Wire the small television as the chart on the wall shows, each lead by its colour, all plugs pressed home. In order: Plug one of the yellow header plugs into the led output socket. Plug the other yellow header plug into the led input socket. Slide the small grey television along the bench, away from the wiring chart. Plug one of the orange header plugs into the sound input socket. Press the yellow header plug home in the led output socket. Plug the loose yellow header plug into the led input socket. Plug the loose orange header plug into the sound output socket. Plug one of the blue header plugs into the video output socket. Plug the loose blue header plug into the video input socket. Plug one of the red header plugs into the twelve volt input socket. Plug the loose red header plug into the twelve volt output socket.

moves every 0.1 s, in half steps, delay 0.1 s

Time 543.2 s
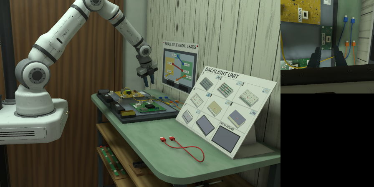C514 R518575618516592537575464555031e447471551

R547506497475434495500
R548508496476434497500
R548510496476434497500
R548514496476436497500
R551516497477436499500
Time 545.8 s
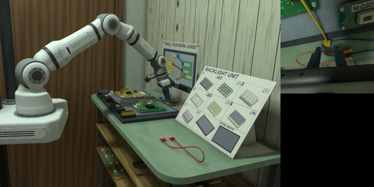C514 R542597614535593508477500597031e460492562

R500516500504498488500
R500514500
R500508500500500500500
hold
hold
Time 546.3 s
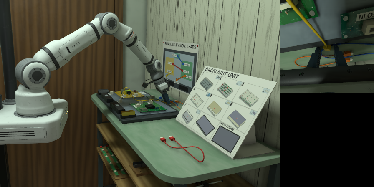C514 R543600615539591510476500597031e459492563

hold
R499500498
R499502498498498501469
hold
hold
hold
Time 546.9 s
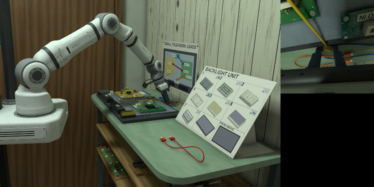C514 R542601614539592509475500597024e460493563

hold
hold
R498496501
R493484500
R483466497502500499500
R459448497498492497500
